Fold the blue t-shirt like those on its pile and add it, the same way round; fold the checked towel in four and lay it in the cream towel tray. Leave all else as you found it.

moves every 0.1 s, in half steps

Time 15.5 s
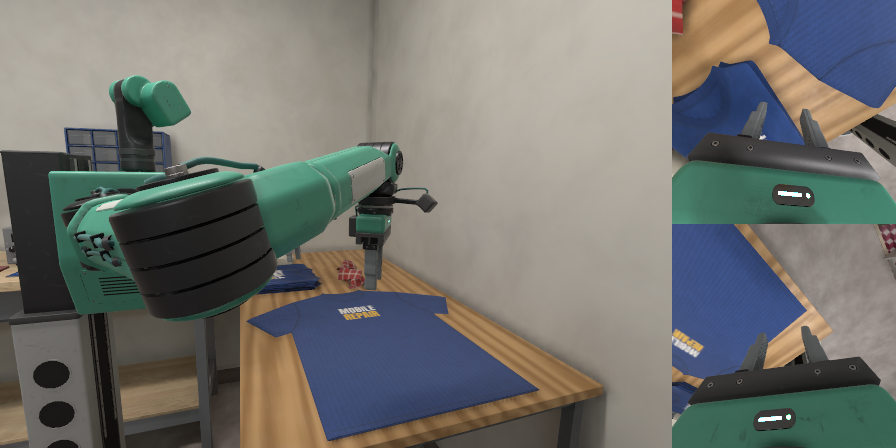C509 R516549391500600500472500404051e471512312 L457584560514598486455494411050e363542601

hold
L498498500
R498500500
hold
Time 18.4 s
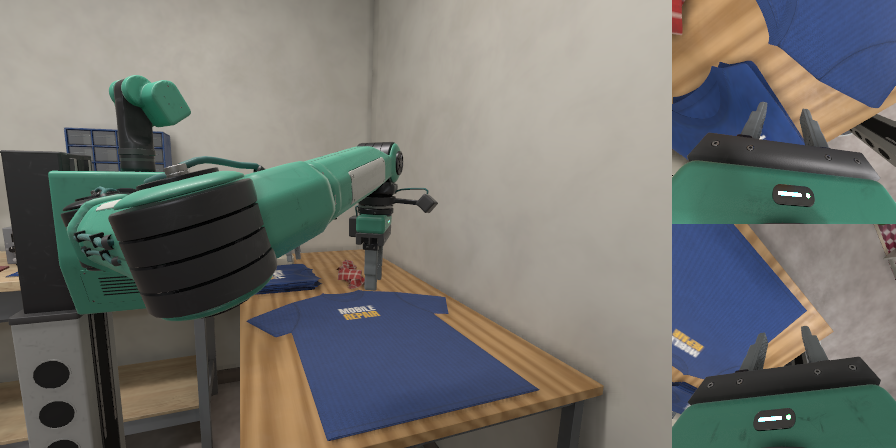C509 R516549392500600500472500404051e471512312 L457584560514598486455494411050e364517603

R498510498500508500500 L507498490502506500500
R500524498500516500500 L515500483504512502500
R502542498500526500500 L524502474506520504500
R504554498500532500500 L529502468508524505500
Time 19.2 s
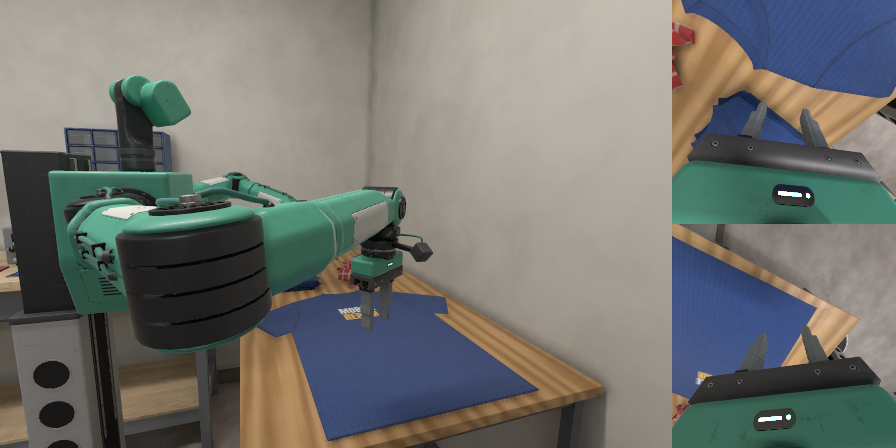C509 R518570391500600500436500423051e471517311 L467587549505600494430499429050e386510601

R504570498500538500500 L524514474510528507500
R504572498500538500500 L522516476508526505500
R504576498500536498500 L518520477508528503500
R504580498500536498500e506518504 L516526479506530502500
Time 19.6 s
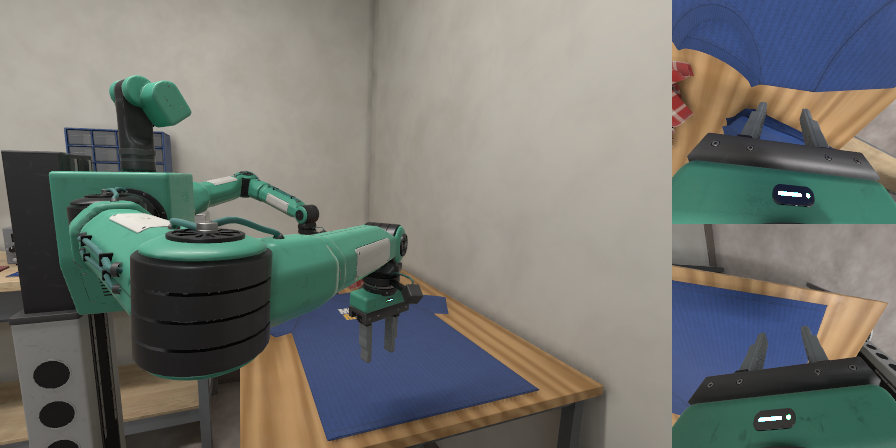C509 R519584391500600500419500441051e471523311 L472590544501600499418500442050e398509597

R504584498500534500500 L516544481502532502500
R504586500500532500500 L513562485500532500500
R504578500500528498500 L511568487500528498500
R504566498500524498500 L507562490500524498500e531522488
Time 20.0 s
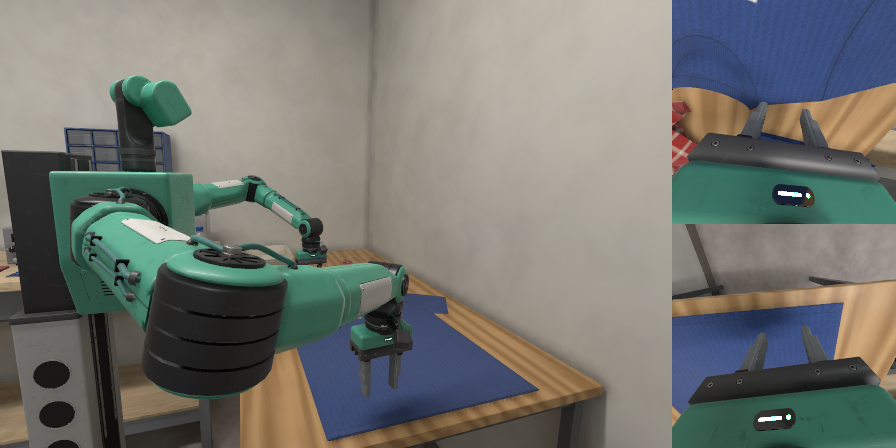C509 R520604391500600500407500464051e473528313 L475604541500600500407500464050e406514595

R502550498500520500500 L503548492500518500500
R500534500500512500500 L502532496500512500500
R500516500500506498500 L500516498500506500500
hold
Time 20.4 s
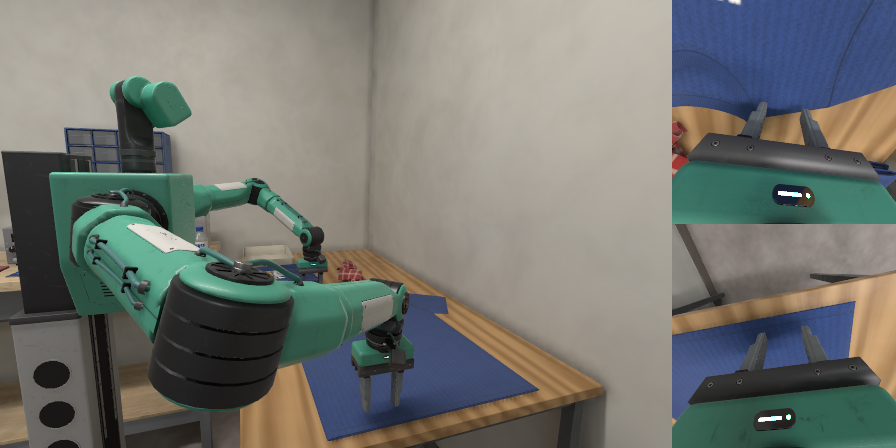C509 R521611391500600500404500472051e474531314 L476611540500600500404500472050e410516594

hold
hold
hold
R498496500 L498498500
R496496500 L496496500
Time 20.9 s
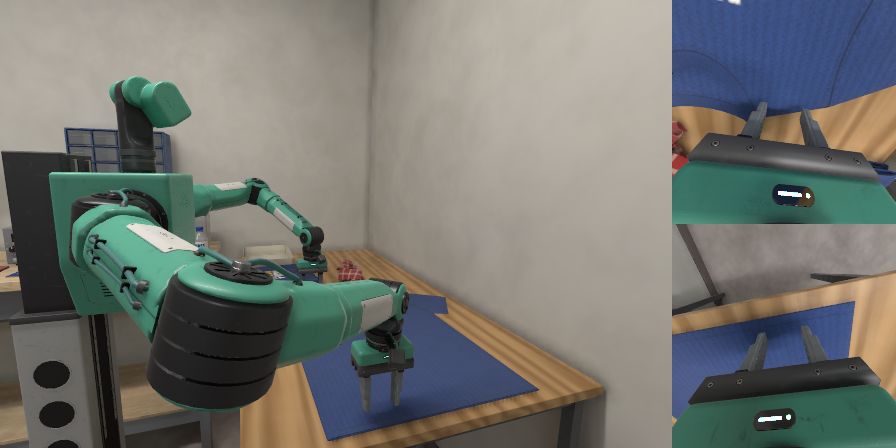C509 R521611391500600500404500472051e473531314 L476610540500600500404500472050e410516593

hold
hold
hold
R498502500 L498502500
R498506500 L498508500
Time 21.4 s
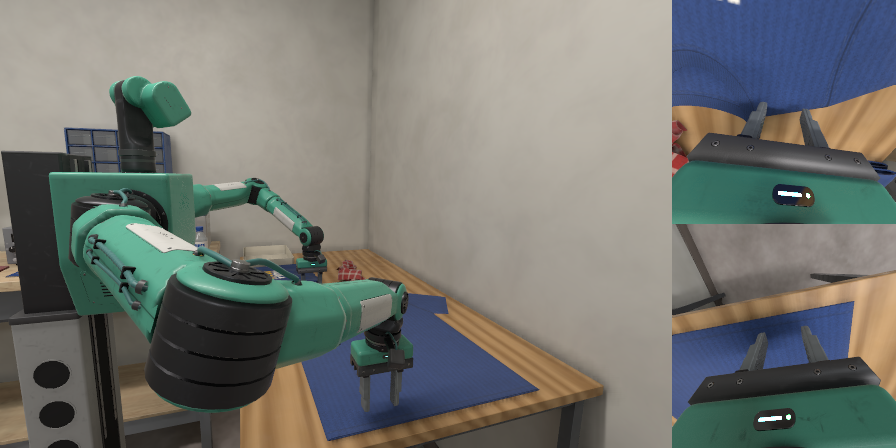C509 R521611390500600500404500472051e473531314 L476610540500600500404500472050e410516594

R498512500 L498512500
R498516500 L500516500
R498518500 L500518500
R498518498 L500518500
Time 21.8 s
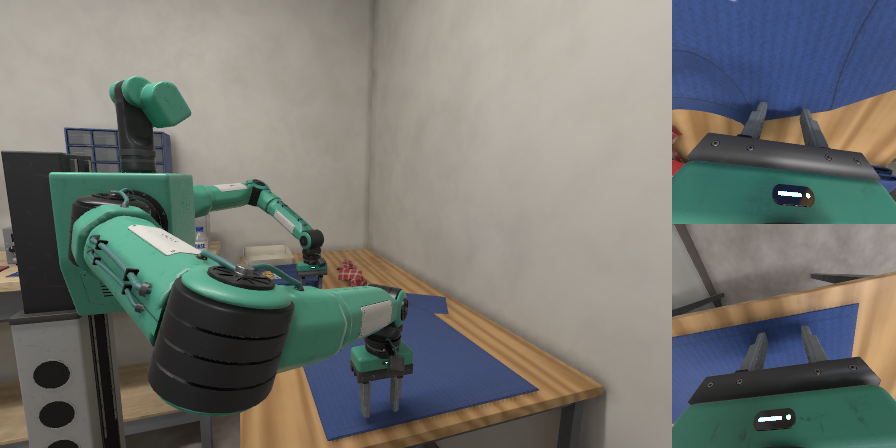C509 R521614390500600500404500472051e474532314 L476614540499600500404499472050e411518593

R498514498 L498514500
R498512500 L498512500
R498510500 L498510500
R500506500 L498506500
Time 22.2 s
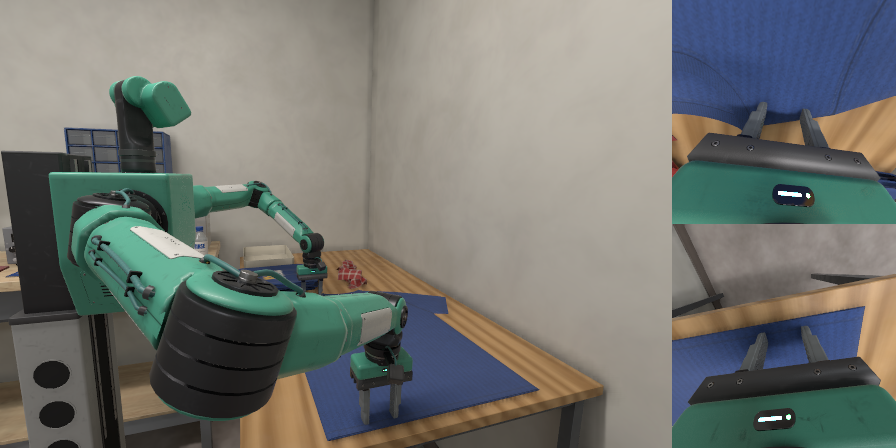C509 R521617390500600500404500472051e474534315 L476617540500600500404500472050e412520593

R500502500e506498506 L498502500
R498500500e506496506
hold
hold
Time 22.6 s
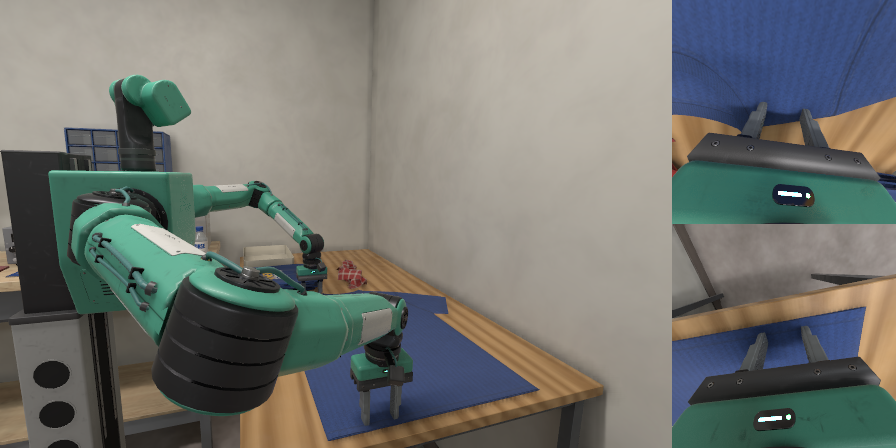C509 R521618390500600500404500472050e474533315 L476618540500600500404500472050e412519593

R498502500 L498502500
L498504500
R498502500
hold
hold
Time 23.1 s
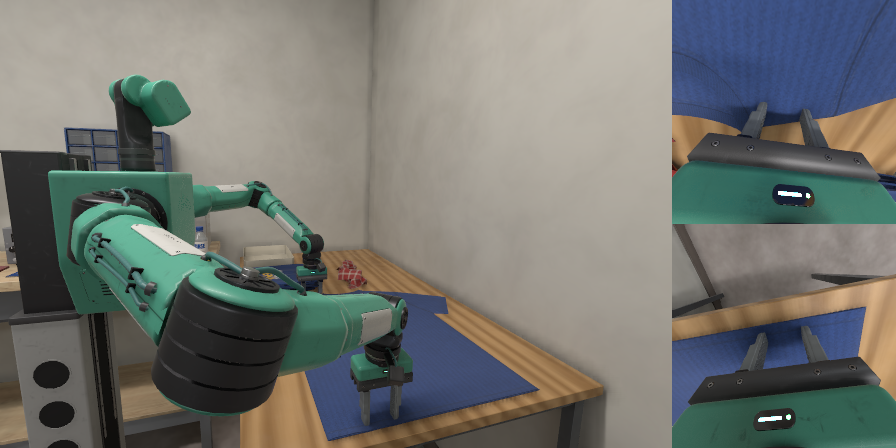C509 R521618390500600500404500472050e474533315 L476618540500600500404500472050e412520593

R498502500500500500497 L498504500500500500497
L498504500500500500508
R498502500500500500497 L498502500500500500497
hold
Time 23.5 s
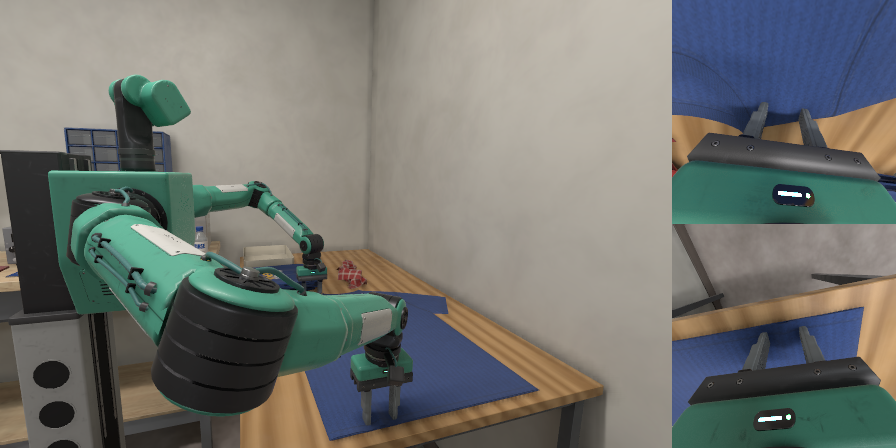C509 R521618390500600500404500472045e474533315 L476618540500600500404500472044e412520593

R498502500500500502497
L498504500500500500497
R498502500500500500497
L498502500500500500497
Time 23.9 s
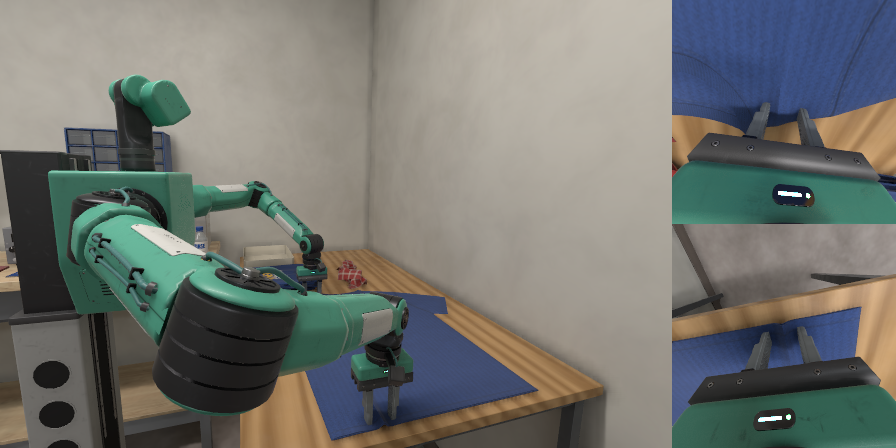C509 R521618390500600500404500472040e474533315 L476618540500600500404500472039e412520593

R498504500500500500497
L496504500500500500497
R498502500500500500497
L498502500500500500497
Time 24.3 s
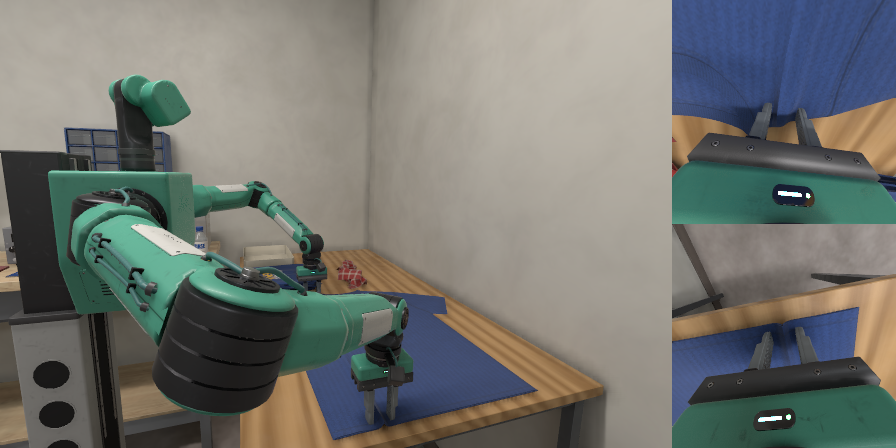C509 R521618390500600500404500472034e474533315 L476618540501600500404501472036e412520593

R496502498500500500497
L498504500500500502497
R498504500500500500497
L496502500500500500497
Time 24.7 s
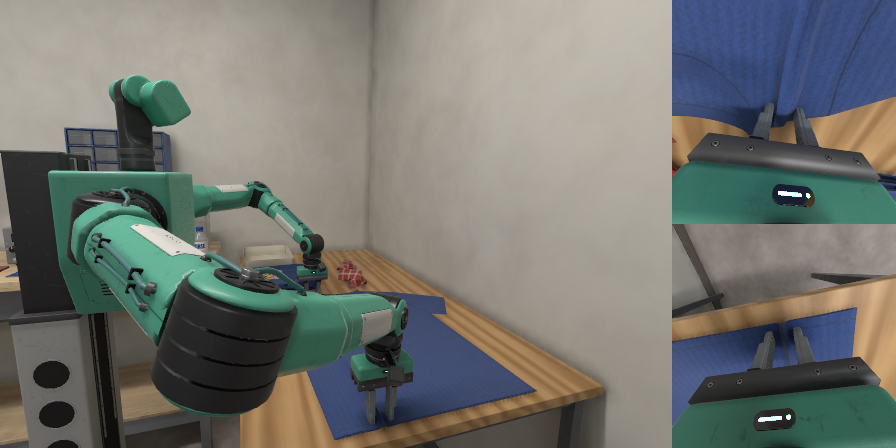C509 R521618390500600500404500472029e474533315 L476618540500600500404500472028e412520593

R498502500500500500497
L496504500500500500497
R498502500500500500497
L498502500500500500497
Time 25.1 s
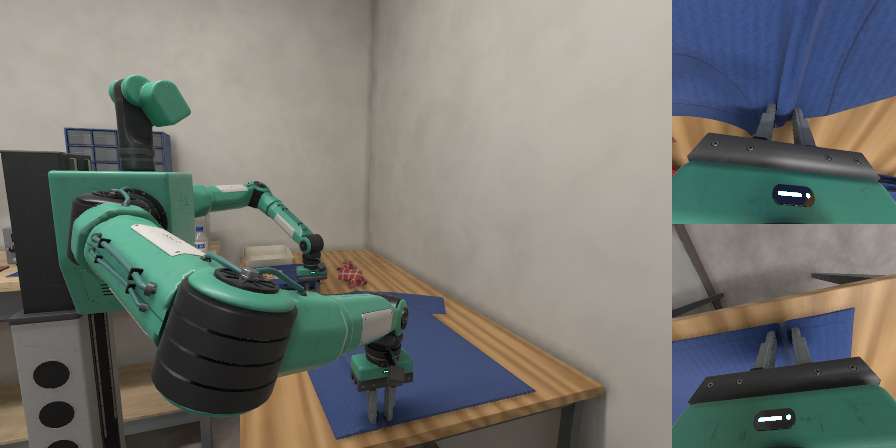C509 R521618390500600500404500472023e474533315 L476618540500600500404500472023e412520593

R498504500500500500497
L498504500500500500497
R496502498500500500497
L496502500500500502497
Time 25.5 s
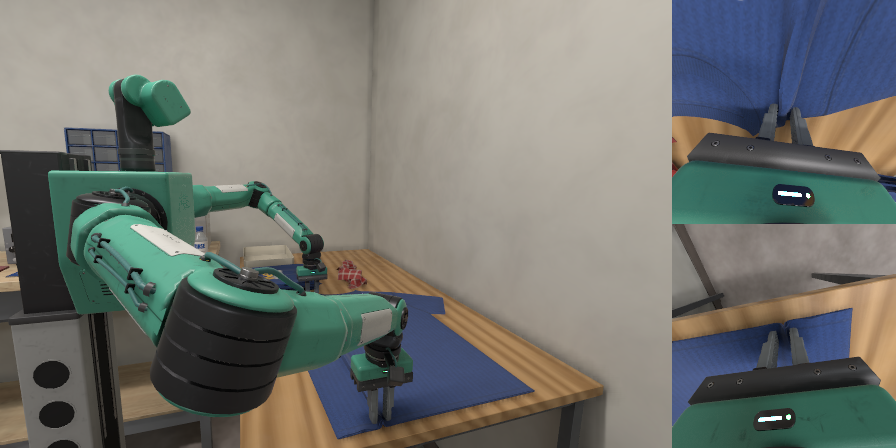C509 R521618390500600500404501472018e474533315 L476618540501600500404501472017e412520593

R498504500500500502497
L496504500500500500497
R498502500500500500497
L498504500500500500497
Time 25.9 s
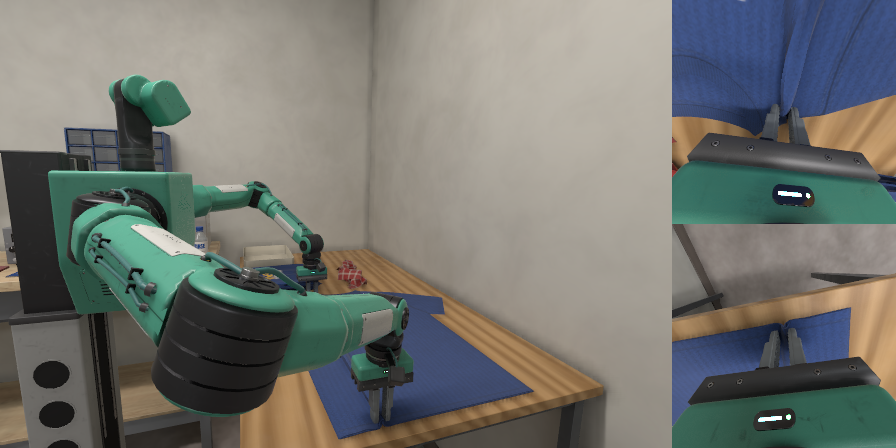C509 R521618390500600500404500472014e474533315 L476618540501600500404501472012e412520593

R496504498500500500497
L496504500500500502497
R498504500498500500497
L496504500500500500497
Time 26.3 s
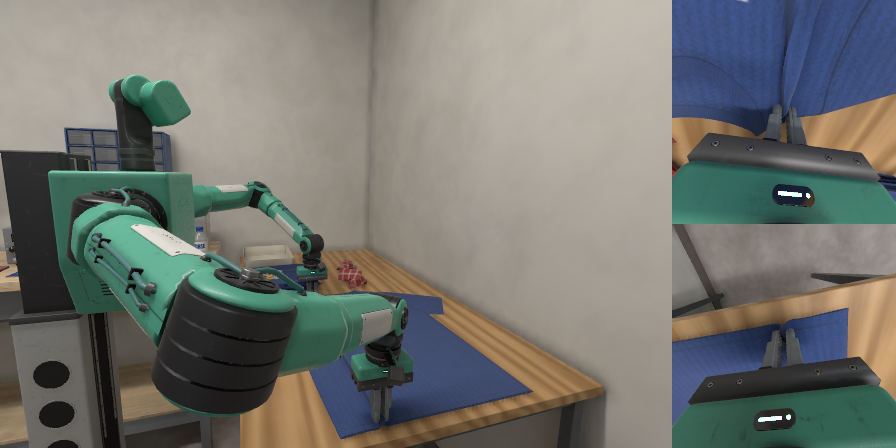C509 R521618390500600500404500472008e474533315 L476618540500600500404500472005e412520593

hold
hold
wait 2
L498504502500500502490
hold
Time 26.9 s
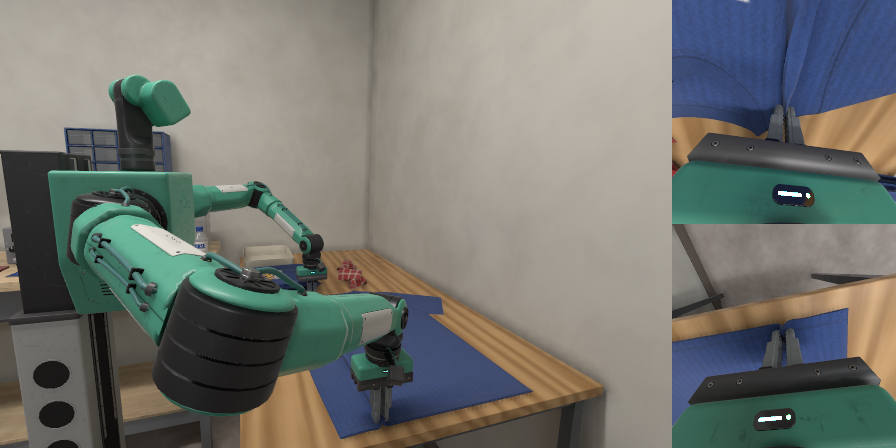C509 R521618390500600500404500472008e474533315 L476618540500600500404500473004e412520593

hold
R500490498 L498490502
R502474500 L502474502
R506454502500500500495 L508454505
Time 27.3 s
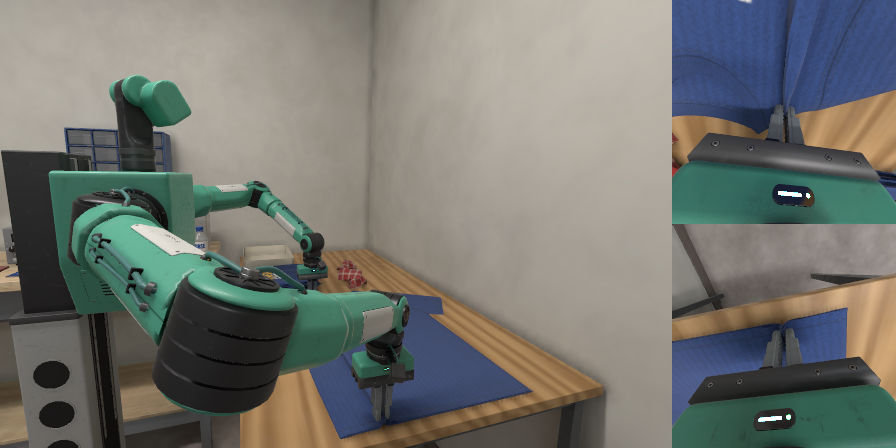C509 R521616390500600500404500472007e474532315 L477616540500600500404500472004e411519593

R510438501 L510438505e496470500
R514434503 L514432505e498464498
R518436503e509478509 L520436506
R524438506e513474513 L525438508
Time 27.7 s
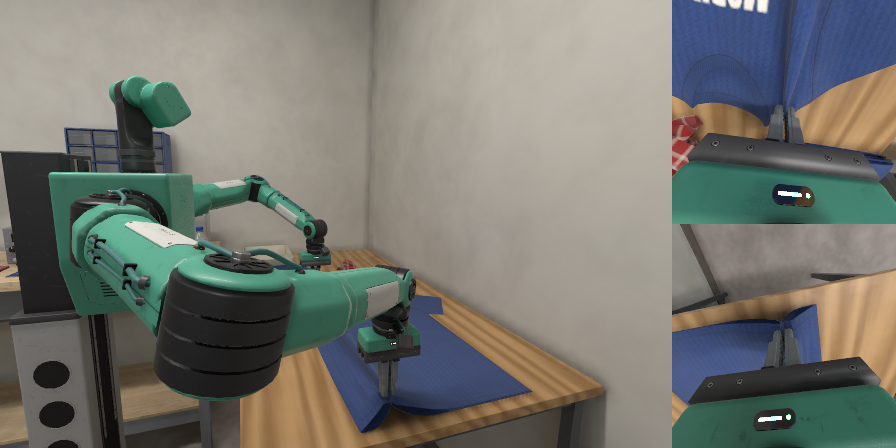C509 R525603391500600500404500472004e474528315 L480602541500600500404500472004e410512593

R527438508 L525440508
R527440510 L527442510
R529440508 L529440510
R531442508 L531442510
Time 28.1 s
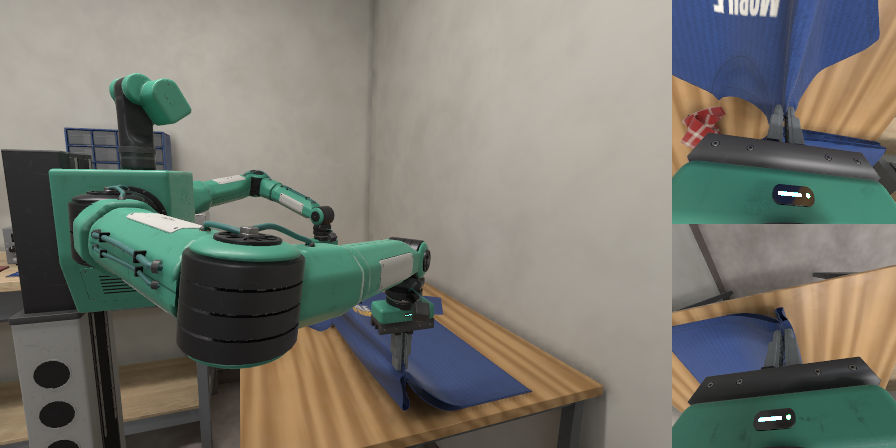C509 R531590393500600500404500472004e477524317 L486590543500600500404500472004e411507592

R533442509 L533442511
R533444511500498500500 L533444511
R533444511 L533444511
R535444511 L535444513
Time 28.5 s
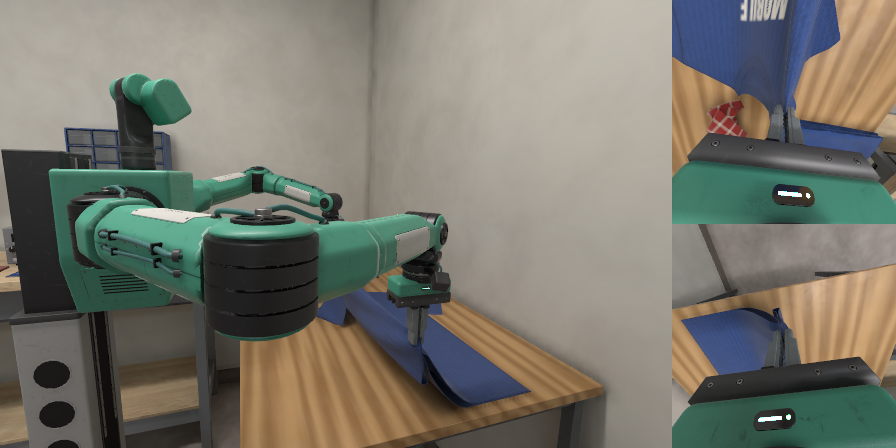C509 R539578395500600500404500472004e481520322 L494578545500600500404500472004e414503590

R535446509 L535446513
R537448511e521474534 L537448513
R539448511e521474536 L539448513e526480478
R541448511 L541448513e528478476
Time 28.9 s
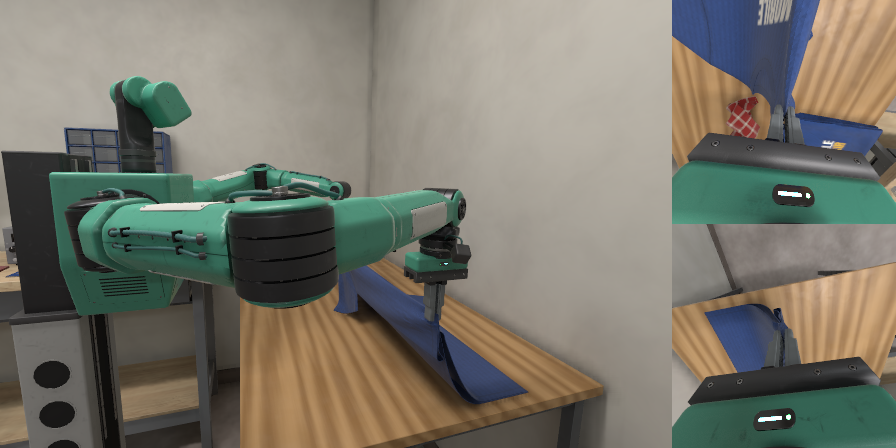C509 R547567397499600500404499472004e485516328 L503567548499600500404499472004e418500586

R541448511 L541450513e530480476
R537458511 L535460511e530488476
R533462511 L533462511
R523472508 L525472510
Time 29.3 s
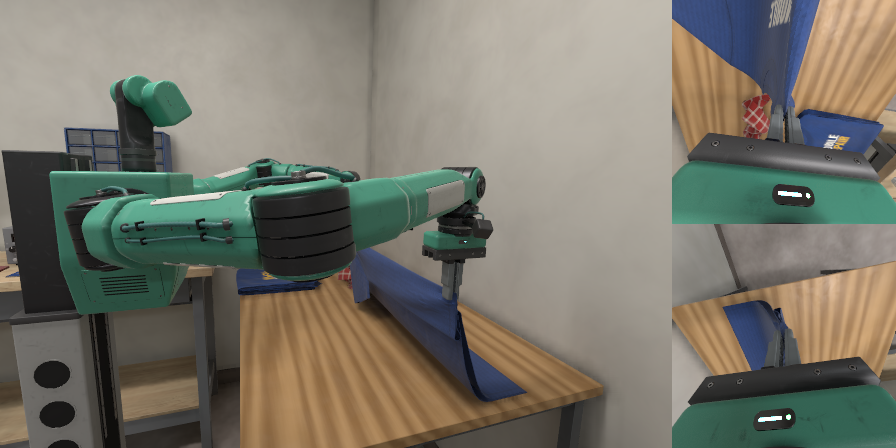C509 R556558400499600500404499472004e489512335 L512558551500600500404500472004e423496582

R516480505500500498500 L516480505
R506488502 L506490502
hold
hold
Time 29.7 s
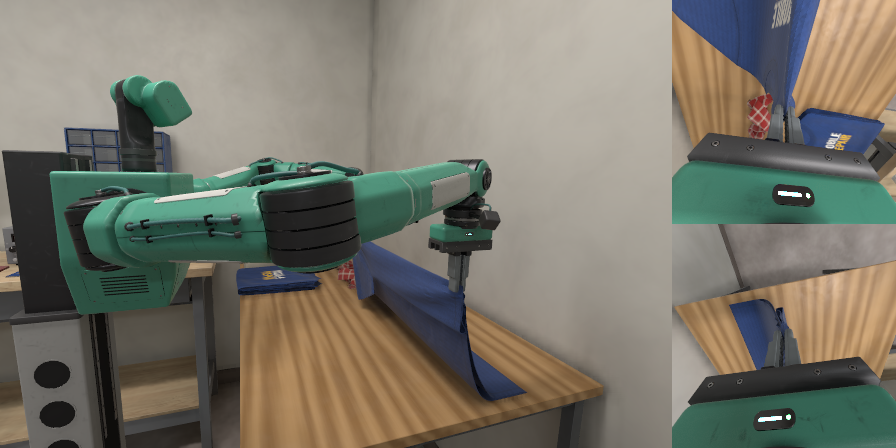C509 R559555401500600500404500472004e490511337 L514555551500600500404500472004e425496581

hold
hold
hold
hold
hold
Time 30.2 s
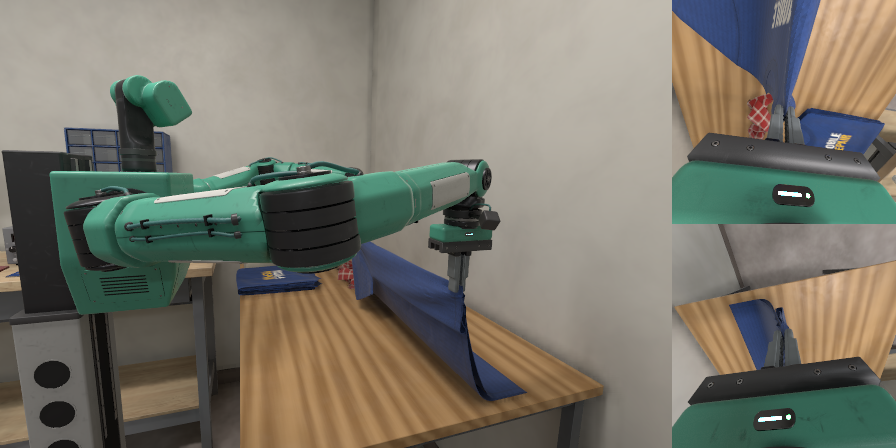C509 R559555401500600500404500472004e490511337 L514555551500600500404500472004e425496581

hold
hold
hold
hold
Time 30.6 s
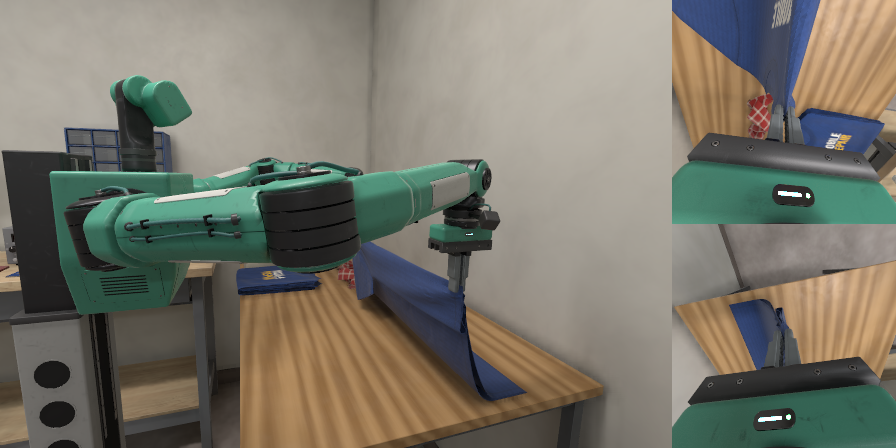C509 R559555401500600500404500472004e490511337 L514555551500600500404500472004e425496581

hold
hold
hold
R488504497 L488502497
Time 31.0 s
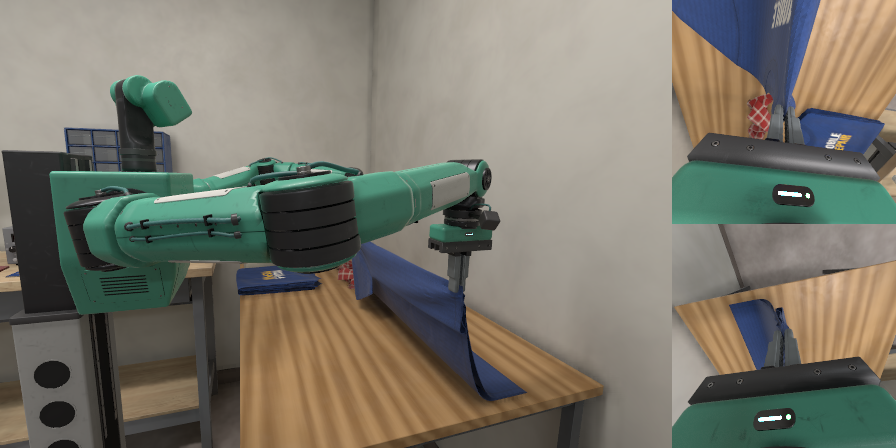C509 R559555401500600500404500472004e490511337 L514555551500600500404500472004e425496581

R479512492 L476510494
R467520489 L465520491
R459526489 L459526489
R455530486 L455530488
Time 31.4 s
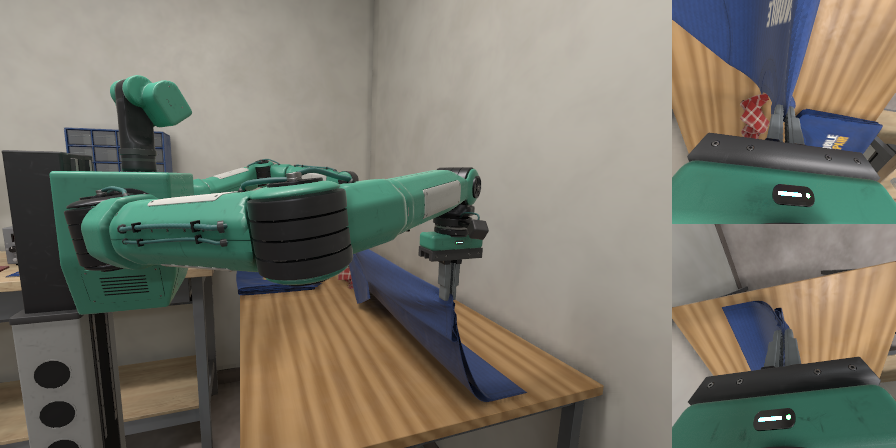C509 R552560399500600500404500472004e487513332 L508560550500600500404500472004e421497584

R457530487 L455530488e477506516
R457530489500500498500 L455532486500500498500
R457532489500500496500 L457532487502500494500
R457532487502500494500 L459532489502500494500
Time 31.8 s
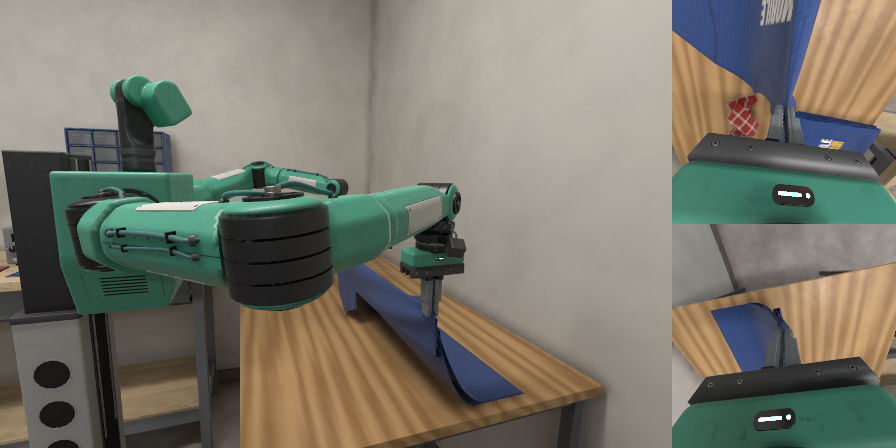C509 R543567396502600500404502472004e482516324 L499567547502600501404502472004e414499588

R459532487502500494500 L459532489502500494500
R459534487502500494500 L459534489500500494500
R461536489 L461536489500500494500
R461536489500500494500 L461536491502500494500e481508511
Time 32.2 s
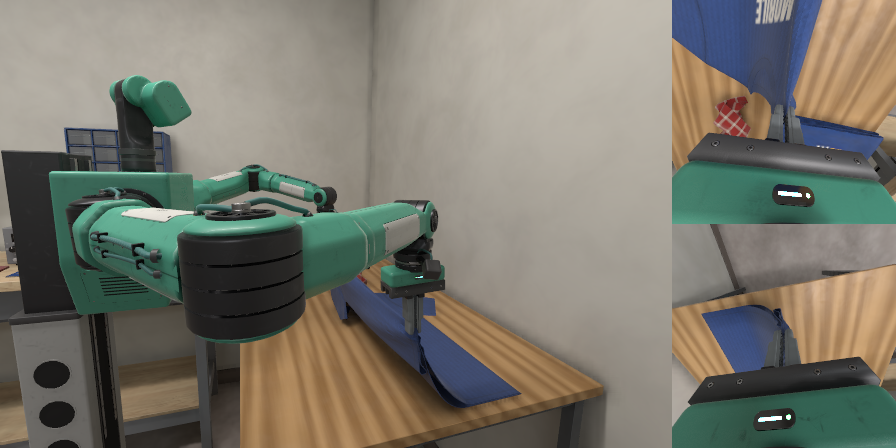C509 R536574394506600502404506472004e477520317 L491574545506600502404506472004e408503592

R461536489500500494500 L461534491502500494500
R461534489502500494500 L461534489502500494500
R461534489502500494500 L461534489500500494500
R461534487502500494500 L461536489500500494500
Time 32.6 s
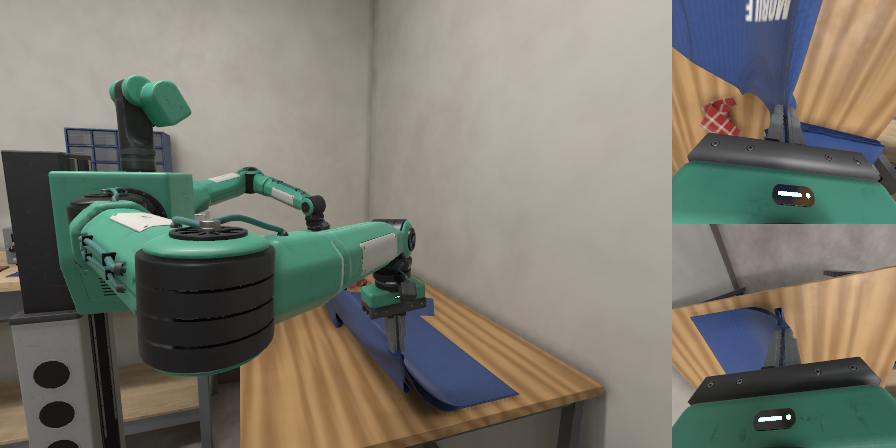C509 R527583391511599503405511472004e471523311 L482582542511599503405511472004e403505595

R461534489502500494500 L461536489502500494500
R461534489500500494500e476504476 L461534489502500494500
R461536489501500492500 L461534489503500492500
R461534489503500492500 L461536489503500492500
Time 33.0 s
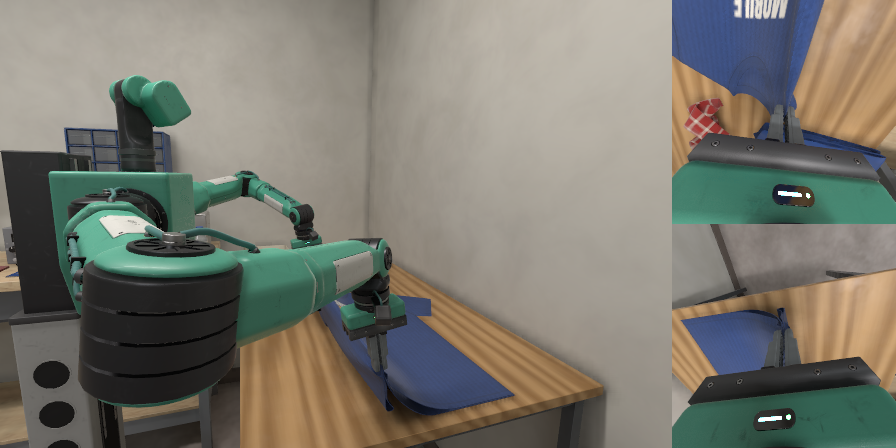C509 R519591389516599504405516472004e465524306 L474590540516599505405516473004e399509597

R461534487503500492500 L461536491503500492500
R461534489503500492500 L463534491503500492500e485514507
R461536489503500492500 L461536489503500492500e488516505
R463536489503500492500 L463536489503500490500e488520505
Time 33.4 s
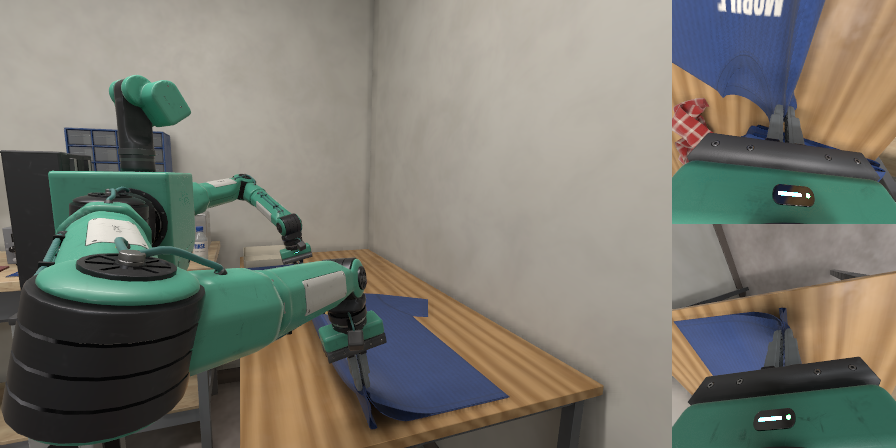C509 R511599387521597506406522473004e459527301 L466598537521597506406522473004e395513599

R463534489503500492500 L461536489503500492500e487520507
R461534489503500492500 L461534491503500492500
R459536487501500492500 L461534491503500492500
R459534487501500492500 L459534489503500492500
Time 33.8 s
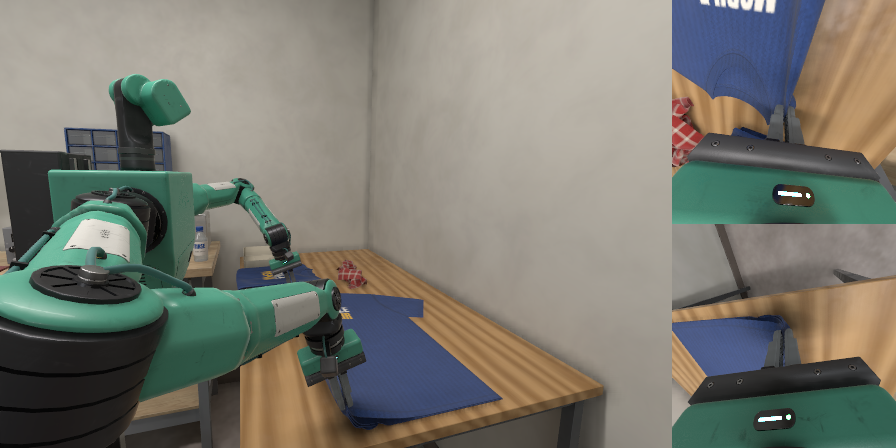C509 R503607384527596508408528473004e453528297 L458606535527596508408528473004e392518600

R461530489503500492500 L459532487503500492500e483536507
R463526489503500492500 L463528489503500492500
R467524489 L467522491e482530505
R475518492500500496500 L474516494500500496500
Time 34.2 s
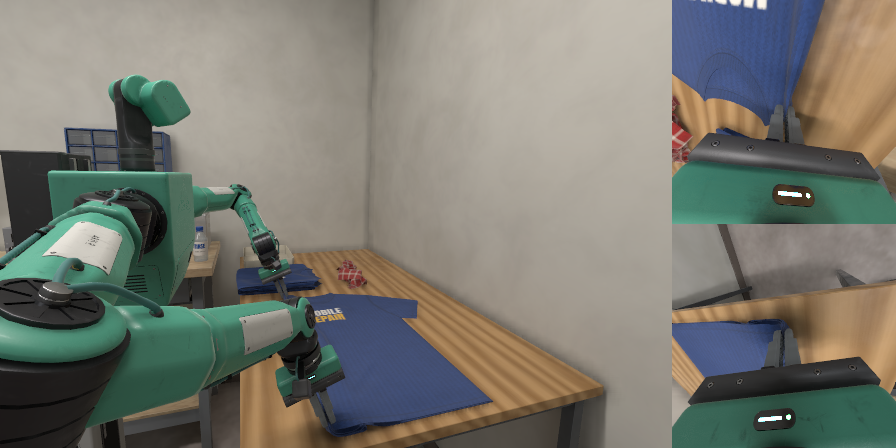C509 R496612382532594509409533473004e448529295 L451612533532594509409533474004e388524601

R482512495 L482512497
L490506497
R496500500
R498498500
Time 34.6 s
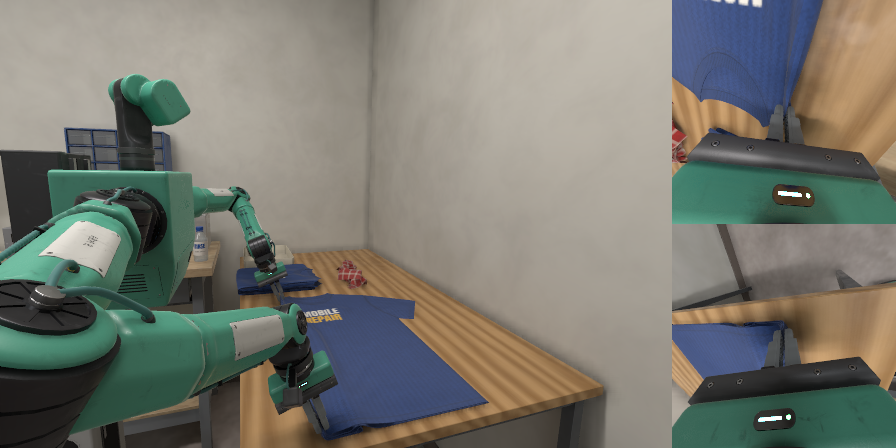C509 R493615381532594509410534473004e447529294 L448614532533594509410534474004e387526601

hold
hold
hold
R498498500500500498526 L498498502500500498526
hold
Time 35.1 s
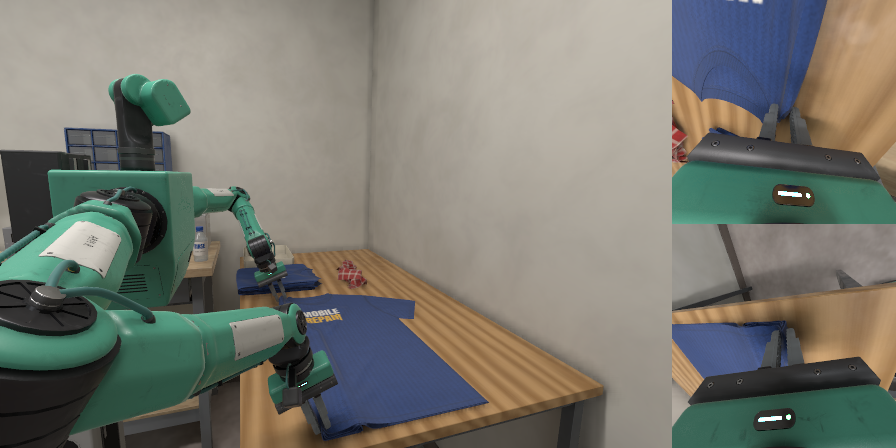C509 R493615381533594509410534473020e447529294 L448614532533594509410534474029e387526601

L498500500
hold
hold
hold
R496496500502500500520 L496496500500500500520
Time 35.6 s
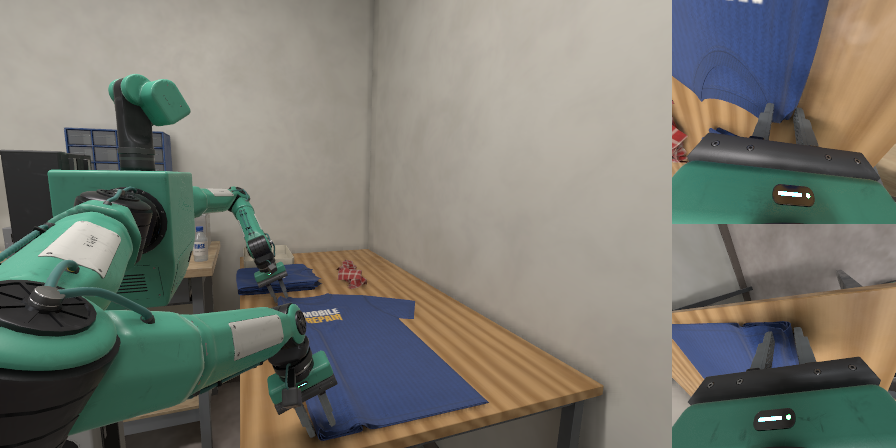C509 R493615381533594509410534473030e447529294 L448615532533594509410535474030e387526601

R490484497 L490482497
R484466495500500500500 L482466495
R482444495498500504500 L482446495500500504500
R490432499498500506500 L490434499500500506500
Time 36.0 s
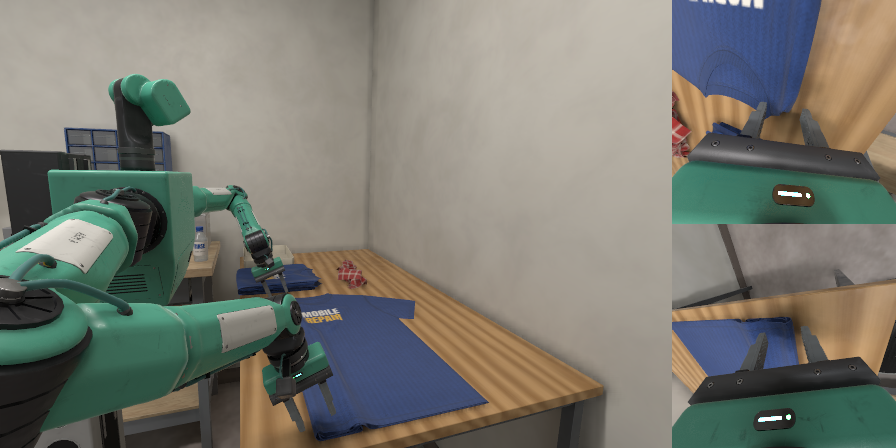C509 R490608381532594509410533473050e443527292 L445608532532594509409533474050e384524602

R522442506497500510500 L522442506497500510500
R551458516497500514500 L553458514495500514500e529462494
R568472523497500514500 L575470520495500514500
R572478524497500512500e567500539 L577478520497500512500
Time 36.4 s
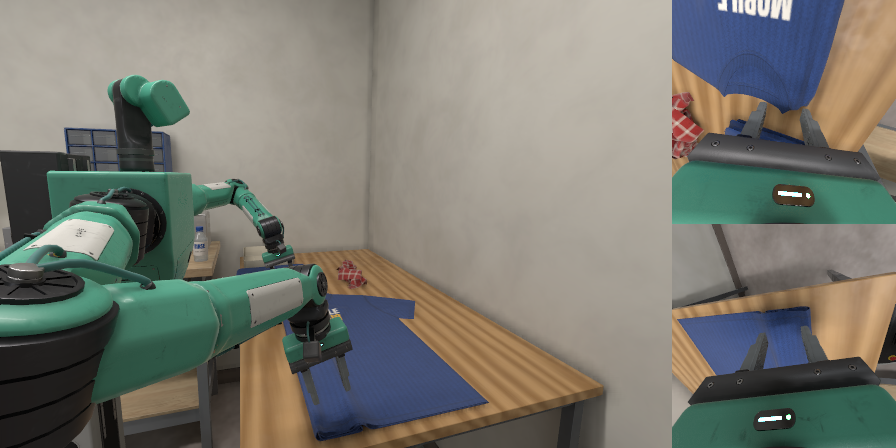C509 R499598383524597507407525473050e450527296 L455598534524597507407525473050e388517601

R570482524495500510500e567492539 L573482520497500512500
R570484524495500510500 L573484522497500512500
R572492524497500512500 L575492522497500510500
R576496524497500512500 L577498522497500510500
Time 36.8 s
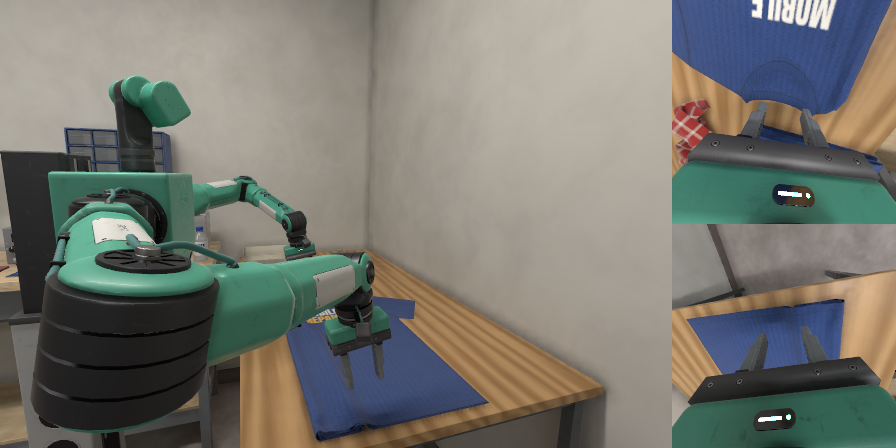C509 R515595389515599505405516472050e464526305 L472595539515599505405516473050e399514598

R577506522497500510500 L577506522497500510500e558494478
R574512524497500508500 L577512522497500508500e558498476
R573518522498500506500 L573518522497500508500e558506474
R571524522498500506500 L569524521497500508500
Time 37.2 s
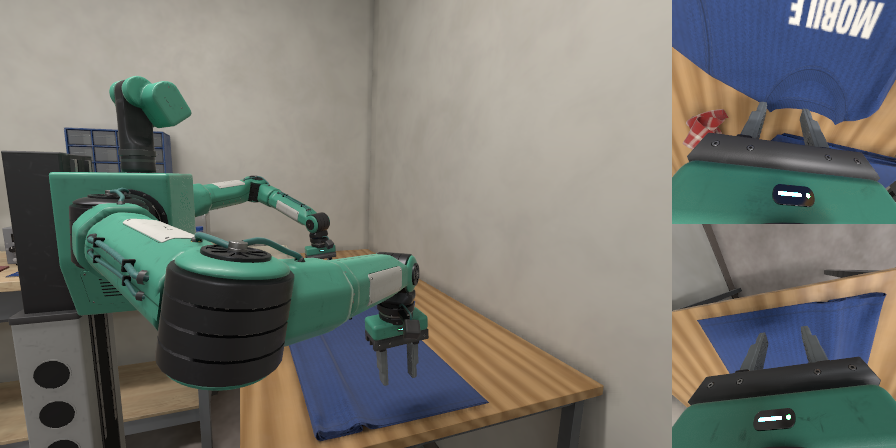C509 R532598393508600503404508472050e476527316 L488598543508600502404508472050e411514593

R571530522497500508500 L569530521497500508500
R567534521497500508500 L565536519498500506500
R559534519498500506500 L557536516500500506500
R549532514498500504500 L547532514500500504500
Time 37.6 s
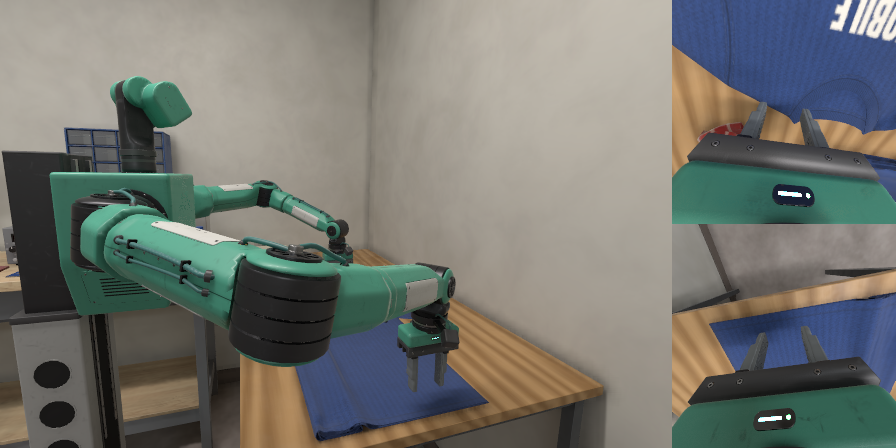C509 R546606398501600500404501472050e485531328 L503606547502600501404502472050e422519587

R535524511 L533524511500500504500
R521518508500500500500 L521518508e528510480
R510508503500500500500 L510508503
hold
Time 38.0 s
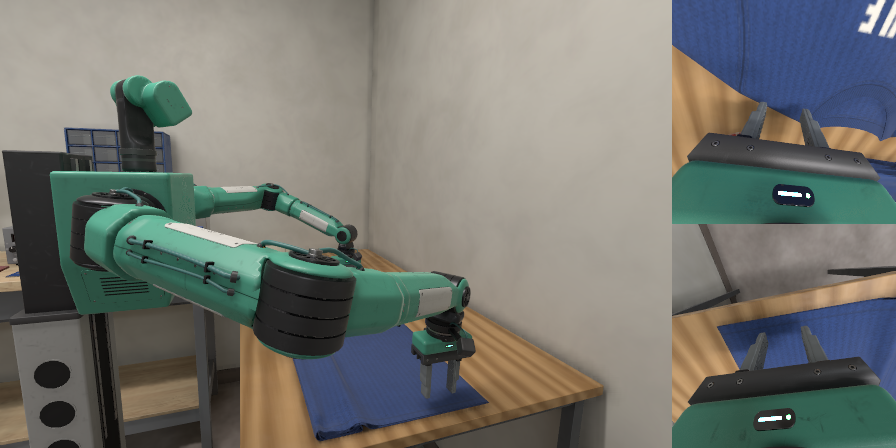C509 R552610400500600500404500472050e488533334 L509610549500600500404500472050e428521583

hold
hold
R500502500 L500502502
R500508500 L500508502
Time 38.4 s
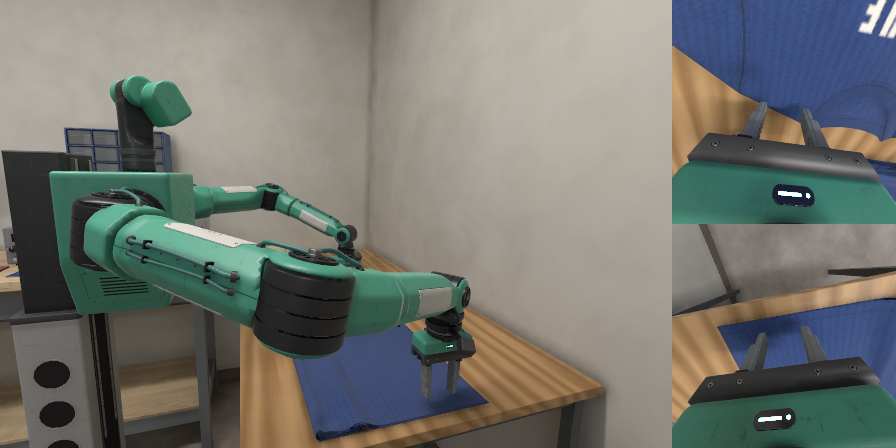C509 R552611399500600500404500472050e488533334 L509610549500600501404500472050e428521583

R500512502 L500514500
R500516502 L500516500
R498518500 L500518500
R498518500 L500518500
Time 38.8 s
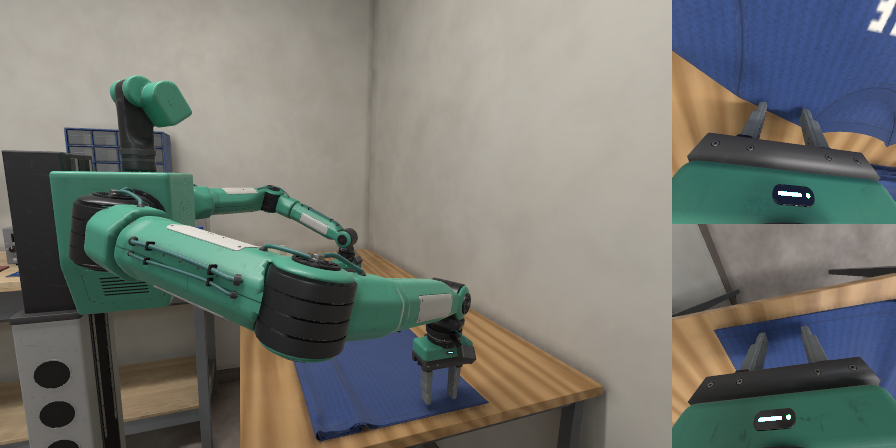C509 R553614400500600500404500472050e489535335 L509614549500600500404500472050e428524582

R500516500 L500516500
R500514500 L500514502
R500510500 L500510502
R498506502 L500506500
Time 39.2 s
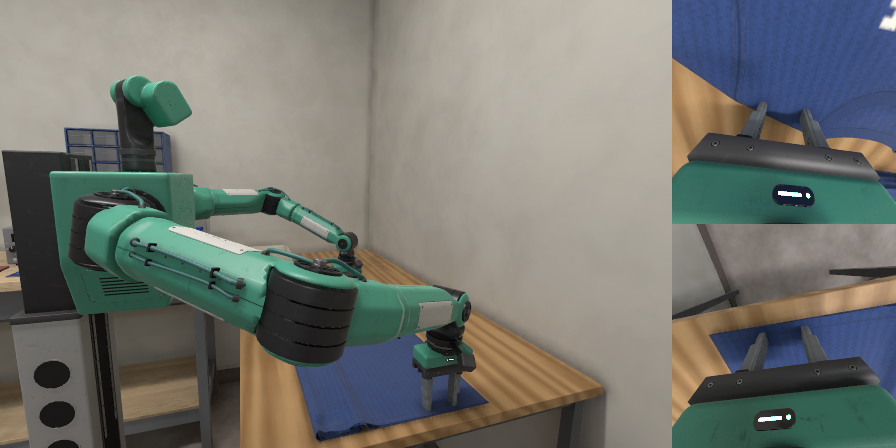C509 R553618400500600500404500472050e489537336 L509618549500600500404500472050e429526582

hold
R498502500
hold
hold
R498502500500500500497 L498502500498500500497
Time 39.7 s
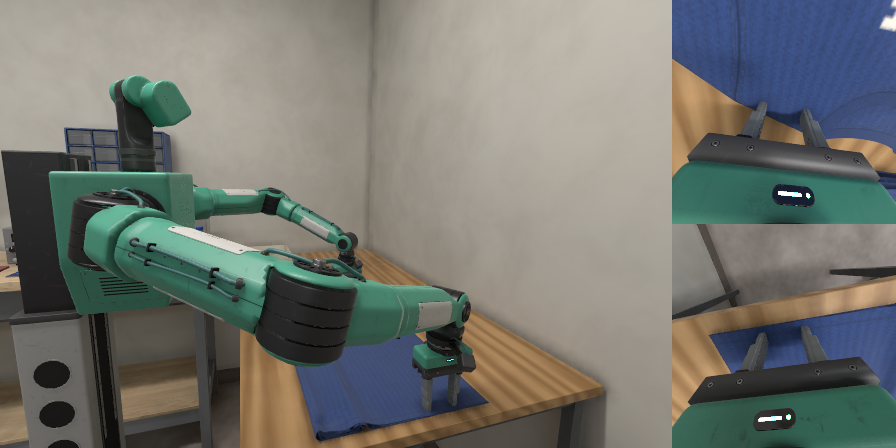C509 R553618400500600500404500472050e489537336 L509618549500600500404500472050e429526582

L498502500500500500508
R498502500500500500497 L498502500500500500497
hold
R498502500500500500497 L498502500500500500497
